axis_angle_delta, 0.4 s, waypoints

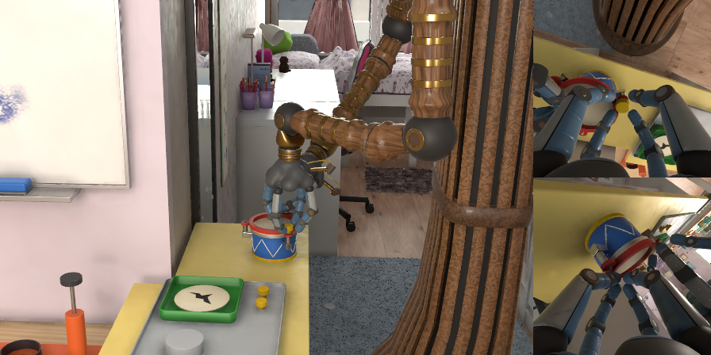R 396 -93 120, 48 68 -55, 32 45 83, 12, tips 0 -16 178, 16 0 179, 0 16 179, -15 0 179. L 356 25 115, 0 0 -100, -91 41 0, 39, tips 0 29 179, 30 0 178, 0 -29 179, -29 0 179. Camera 209 1738 829, 11 -94 -32, -99 -12 0

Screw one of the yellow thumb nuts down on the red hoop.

right position: 0.0 -0.1 -0.2; rotation: -0.71 0.61 -0.35 0.1; gripper: 1.9; thumb: 0.0 -0.7 0.4; index: 0.0 0.0 0.0; middle: 0.0 0.0 0.0; ring: 0.0 0.0 0.0
left position: 0.0 0.0 0.0; rotation: 0.00 0.00 1.00 46.1; gripper: 3.9; thumb: 0.0 0.0 0.0; index: 0.0 0.0 0.0; middle: 0.0 0.0 0.0; ring: 0.0 0.0 0.0
